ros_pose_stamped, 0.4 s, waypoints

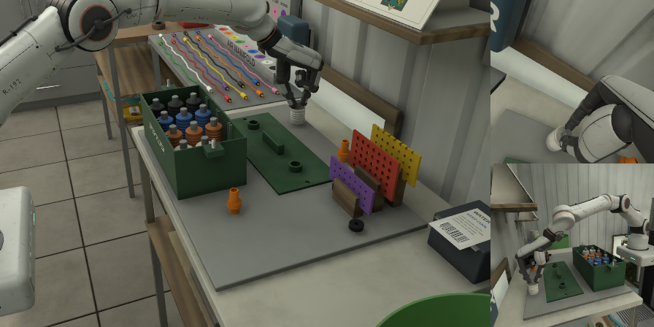R 873 305 82, 8 -2 -100, 99 -13 8, 2, tips 22 47 176, 23 78 179, 9 64 89, -14 60 80, -31 59 72. Base. Camera 321 -763 612, 30 80 -52, 94 -35 0
pose: {position: {x: 0.8730, y: 0.3053, z: 0.0821}, orientation: {x: 0.753, y: 0.657, z: 0.024, w: 0.032}}
gripper: {position: 0.0024}
thumb: {thumb_x: 0.0215, thumb_y: 0.0472, thumb_z: 0.1764}
index: {index_x: 0.0229, index_y: 0.0779, index_z: 0.1787}
middle: {middle_x: 0.0092, middle_y: 0.0639, middle_z: 0.0891}
ring: {ring_x: -0.0145, ring_y: 0.0602, ring_z: 0.0798}
little: {little_x: -0.0312, little_y: 0.0594, little_z: 0.0724}
base: {forward: 0.0000, left: 0.0000, turn_left: 0.000}

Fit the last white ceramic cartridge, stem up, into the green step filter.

pose: {position: {x: 0.8509, y: 0.2900, z: 0.1189}, orientation: {x: 0.775, y: 0.630, z: 0.023, w: 0.033}}
gripper: {position: 0.0002}
thumb: {thumb_x: 0.0225, thumb_y: 0.0601, thumb_z: 0.1727}
index: {index_x: 0.0250, index_y: 0.0650, index_z: 0.1744}
middle: {middle_x: 0.0092, middle_y: 0.0641, middle_z: 0.0888}
ring: {ring_x: -0.0148, ring_y: 0.0606, ring_z: 0.0792}
little: {little_x: -0.0307, little_y: 0.0594, little_z: 0.0723}
base: {forward: -0.0001, left: 0.0000, turn_left: 0.000}
